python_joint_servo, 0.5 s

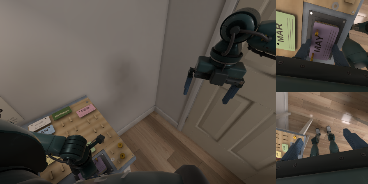R joints 97 25 -86 93 -83 97 -111, 463 -74 336, 0 0 -100, 0 -100 0, 110. L joints 19 72 -75 135 -144 69 41, 198 265 36, 0 0 -100, -49 -87 0, 57. Torso joints 500. Base. Head 20 43. Camera 107 29 628, 69 25 -68, 34 -94 0
right.servo_j([1.688, 0.442, -1.494, 1.629, -1.457, 1.691, -1.943])
right.gripper.move(0.110)
left.servo_j([0.329, 1.264, -1.301, 2.353, -2.516, 1.210, 0.713])
left.gripper.move(0.057)
torso.move(0.500)
base.move(0.000, 0.000, 0.000)
head.move(0.352, 0.751)

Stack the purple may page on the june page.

left.servo_j([0.331, 1.258, -1.301, 2.352, -2.514, 1.222, 0.713])
left.gripper.move(0.072)
head.move(0.349, 0.750)
